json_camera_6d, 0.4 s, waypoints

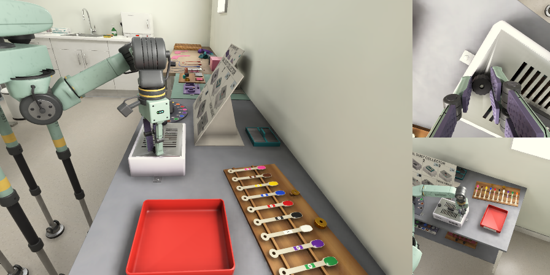R -141 25 581, -5 87 49, -58 -43 69, 23. Base. Camera 415, 5 -87 -50
{"arm": {"position": [-0.141, 0.025, 0.581], "rotation": [-0.813, 0.251, -0.525, -0.580, -0.429, 0.692], "gripper": 0.023}, "base": [0.000, 0.000, 0.000]}

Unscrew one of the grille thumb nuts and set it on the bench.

{"arm": {"position": [-0.140, 0.023, 0.583], "rotation": [-0.049, 0.494, -0.868, -0.998, -0.066, 0.019], "gripper": 0.014}, "base": [0.000, 0.000, 0.000]}
